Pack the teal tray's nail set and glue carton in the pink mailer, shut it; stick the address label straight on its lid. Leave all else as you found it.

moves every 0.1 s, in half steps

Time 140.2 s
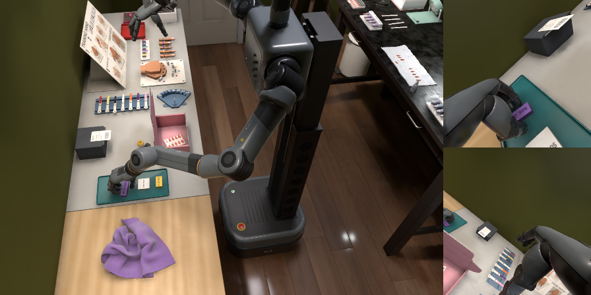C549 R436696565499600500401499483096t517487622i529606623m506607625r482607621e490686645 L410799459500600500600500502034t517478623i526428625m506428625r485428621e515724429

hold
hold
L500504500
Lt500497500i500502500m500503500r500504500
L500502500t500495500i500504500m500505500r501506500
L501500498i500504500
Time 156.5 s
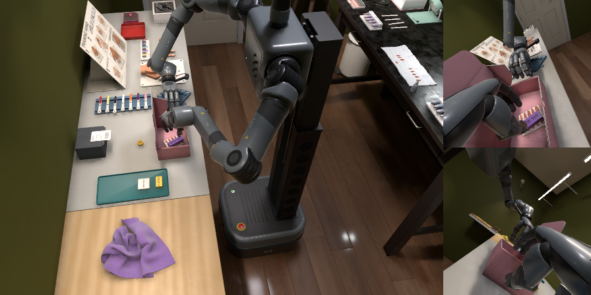C549 R453785556511569429510428431050t517514623i527580625m506580625r484580621e476695629 L458778514501599510560507420033t517479624i526429625m506430625r485431621e522713418

R500502500 L528496433524470494500t500507500m500490500r499490500
R496510501500498500500 L527498435524470494500r499493500
R491520504 L525498436524470496500r500496500
R491522502500498500500 L522500438524470496500
R496518501 L518500439526470494500
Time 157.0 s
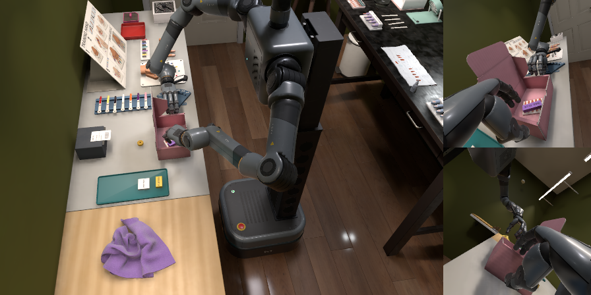C549 R452788557512569429511428432050t517514623i527580625m506580625r484580621e475698627 L465777497499595532580520443050t517486624i527420625m506420625r484420621e546708409

R500510500 L511498443526470494500
Ri500500499 L504498445524468494500
Ri500499499m500497500 L497498448524468494500
L490498452524470496500
Rm500496500 L480496458524470496500
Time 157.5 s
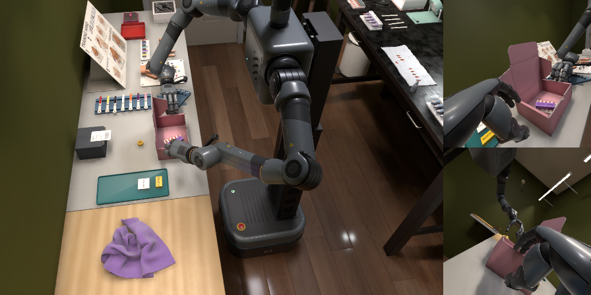C549 R451789557512569428511428432051t517514623i527580624m506583625r484580621e475699627 L465775483491585552593526473050t517486624i527420625m506420625r484420621e562707409

L473494462524470496500
Rm500495499 L463492466524470496500
L456494470524470496500
Rm500494499 L449494474524470494500
L444492477524470494500
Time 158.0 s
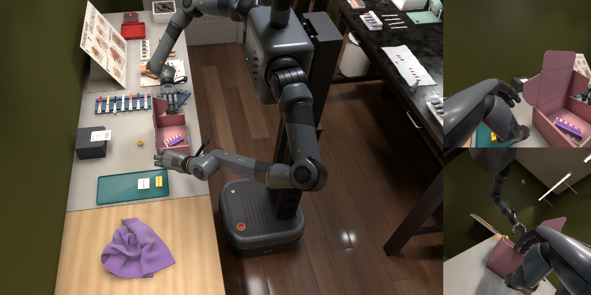C549 R452789556512569428511427432051t517514623i527580624m506582624r484580621e475699627 L455773475478572566597524506050t517486624i527420625m506420625r484420621e568718414

Rm500494500 L439490482522468495500
L434490483522468495500
Ri500501501m500493500 L432490484524470496500
L432490484524470496500
Rm500493499 L433490487522470495500
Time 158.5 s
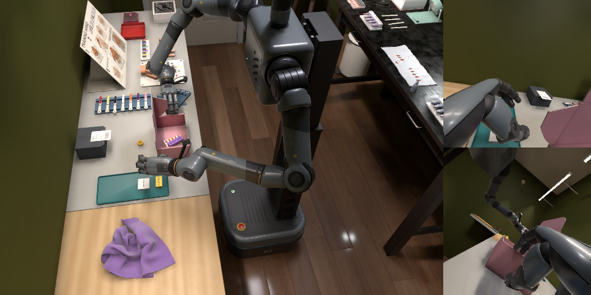C549 R452789556512569428511427432051t517514623i527580625m506582625r484580621e475699627 L437770470462558572592515537050t517486624i527420625m506420625r484420621e565738428

Ri500499500 L440490493521470497500
Rm500492499 L464492511515478498500
L490494530509488498500
L502496525
Ri500500499 L501500511499498502500
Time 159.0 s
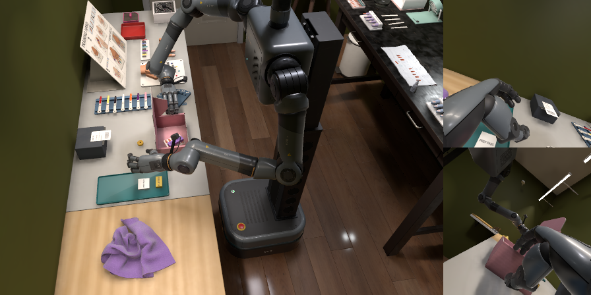C549 R451789556512569428511427432050t517514623i527580625m506581625r484580621e475699627 L429768473451550572585507553050t517486624i527420625m506420625r484420621e562750444

Rm500492499
hold
R500506500
R501510496 L504500509
R502514494 L510500517
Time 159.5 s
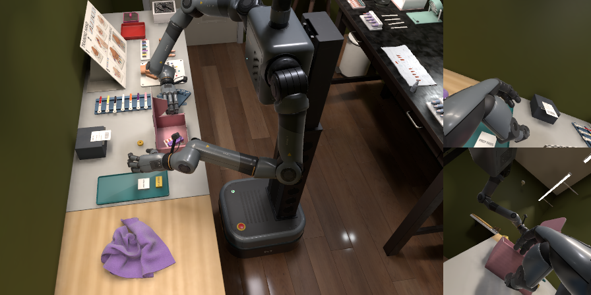C549 R452789556512568428511427433050t517514623i527580624m506581624r484580621e475699626 L429768474451550571585508553050t517486624i527420625m506420625r484420621e563751446

Ri500500501m500492499 L513500522
R501514496 L513500520
Rm500491499 L515500514
L520500509
L525502508
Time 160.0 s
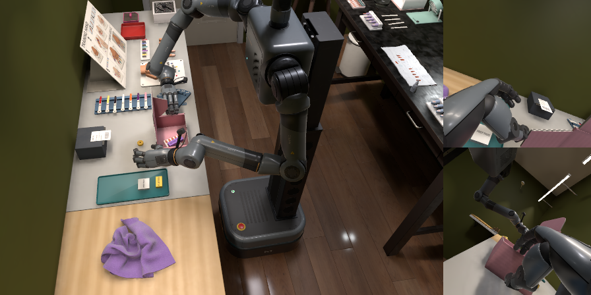C549 R452789556512568427511426433050t517514623i527580625m506581624r484580621e475700626 L434768479451550571585508553049t516486624i527420625m506420625r484420621e567752450

L526502511
Rm500491500 L530500518t501502500
L532500527500502500500e531498508
Ri500500499 L528500534501508498500t501503500e522494495
Rm500490500 L521502539501514498500t502504500e507490479
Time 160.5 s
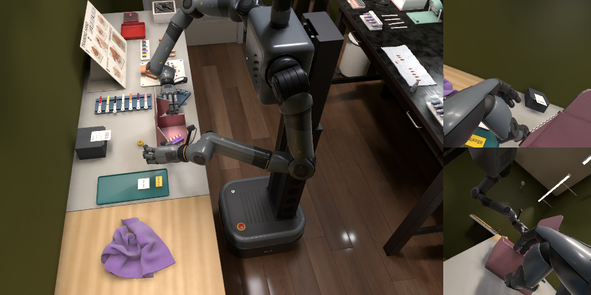C549 R452789556512568427512426433050t517514623i527580625m506581624r484580621e475700626 L442768483452550572585508551048t516485624i527420625m506420625r484420621e575751451

L512498542502520501500
L507498545502526501500
L502498548500528500500t502505500
Ri500500501m500490500 L496498548500528500500
L492500547500528500500
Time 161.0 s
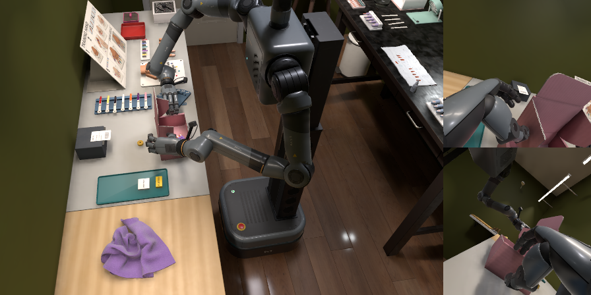C549 R452789556512568427512426433050t517514623i527580624m506581625r484580621e475700626 L445767495468550581594508532050t517487623i527420625m506420625r484420621e568746438

L486500544501526498500
Rm500488499 L484502537501522498500
L486500529500518500500t501499500
L492502516
Rm500487498 L495500505500504500500t500498500
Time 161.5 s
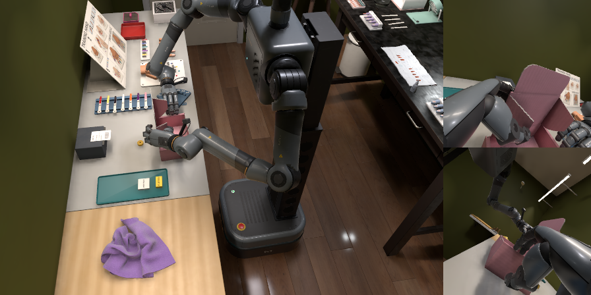C549 R452789556512568427512426433051t517514623i527580625m506582625r484580621e475700626 L443767505485550585599508513053t517490623i527420625m506420625r484420621e554739428

hold
Lt500497501
hold
Rm500487498 Lt500497500
Lt500497500
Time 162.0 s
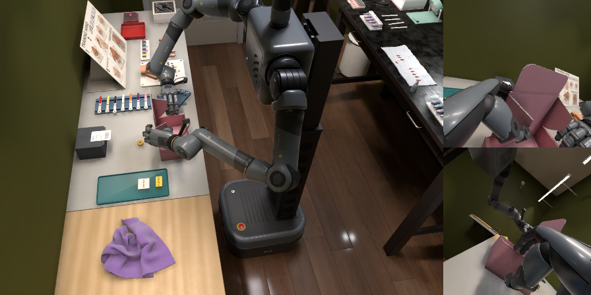C549 R452789556512568427512426433050t517514623i527580625m506581625r484580621e475700626 L443767505486550586599508512051t517488624i527420625m506420625r484420621e553739428

Ri500500499 L496504501
Rm500486497
Lt499498500
hold
hold
L496502501t500500499i500505500m500505500r500505500
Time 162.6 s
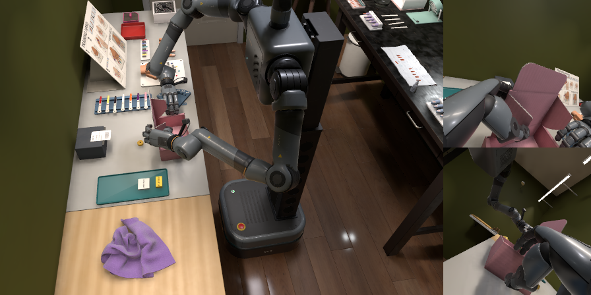C549 R452789555512568427512426433050t517514623i527580624m506581625r484580621e475700626 L442767506486550586599508512049t517486624i527420625m506420625r484420621e553739428

L495502503500498500500
L495500505i500505500m500505500r500505500
L495502505i499505500m500505500r500505500
L495502505500498500500t500500501i499506500m500505500r500505500
Ri500500501m500486498 L494502507i499505500m500506500r500505500
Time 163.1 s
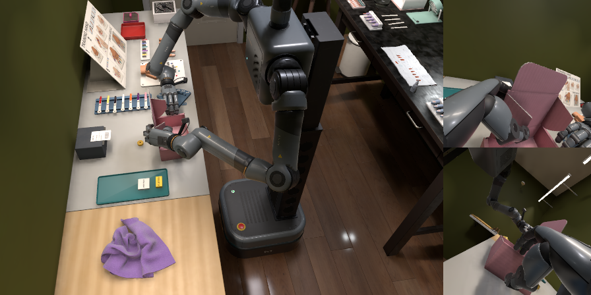C549 R452789555512568427512426433050t517514623i527580624m506581624r484580621e475700626 L442767507485550585599508513042t517487623i526429625m506428625r485428621e553740430

L494502507500498500500i499506500m500506500r500505500
L493502504t500499500i499506500m500506500r500505500
L495502505500496500500i499506500m500506500r500505500
Rm500486497 L494502507i500501500m500506500r500505500
L494502509m500506500r500505500
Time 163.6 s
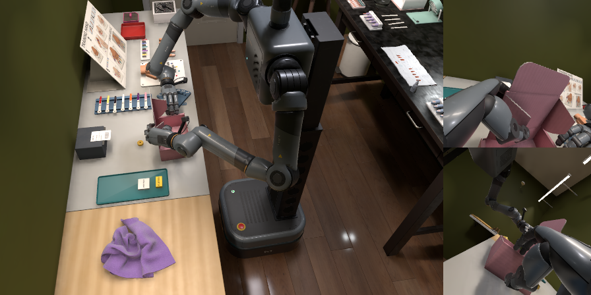C549 R452789555512568427512426433050t517514623i527580625m506581625r484580621e475700626 L441767508483550585599508515034t516487624i525435625m506438625r486436621e554743433

L492500508500498500500m500506500r500505500
Rm500486497 L492500506t500496500i500502500m500501500r501506500
L495502505501498498500t501485498i499508498m500502498
L497502505501498498500t502475496i499513496m500504497
L495502505500498500500t503472493i499515494m500507496r500502500
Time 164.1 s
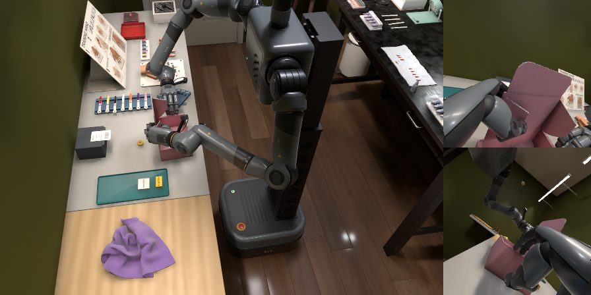C549 R452789555512568427512426433050t517514623i527580625m506580624r484580621e475700626 L440767509482550585598507517013t517472622i525442623m506442623r486443621e554745435

L495500505t502480495m500508497
Ri500500499 Lt501487496i499513495m500508498r500505500
Rm500485498 L497500503500498500500t501487497i499514496r500505500
L497502503t501486495i499514495m500508498r500505500
Ri500501500m500486498 Lt501482494i499515495m500509498r500505500
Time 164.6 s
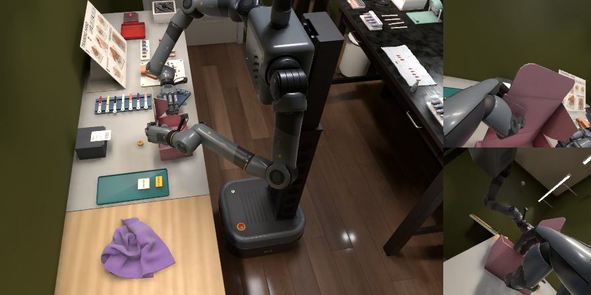C549 R452789555512568427512426433049t517514623i527580624m506580624r484580621e475700626 L439767510481550585598508518005t517468622i524447623m506447623r487447622e554746437

Lt502480494r500505498
Ri500500501 Li499514495m500509497r500505498
hold
Lt501484495i499510496m500506497
L499506504t500494499i500503499m500502499r500501500
L502506501t500500499i500499500m500499500r500499500
Rm500487498 L507504498t500501500i500498500m500498500r500498500
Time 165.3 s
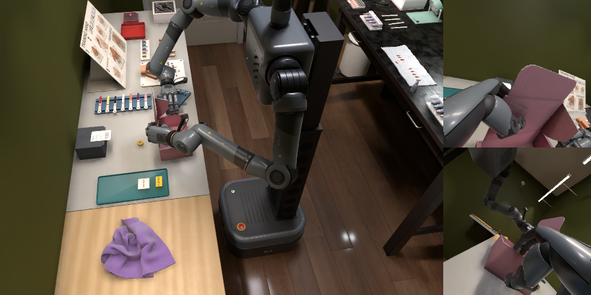C549 R452789555512568427512426433050t517514623i527580625m506580624r484580621e475700626 L440767510481550585598508518007t517471623i524447624m506448624r487448622e555746437

L508504492t500501500i500498500m500498500r500498500
L508502486t500502500i500498500m500498500r500498500
Rm500486498 L510500478t500505500i501492500m500493500r500498498
Ri500499499 L511500472t501511500i502483500m500483499r498482499
L510502468t501517500i502476499m500476498r498476499
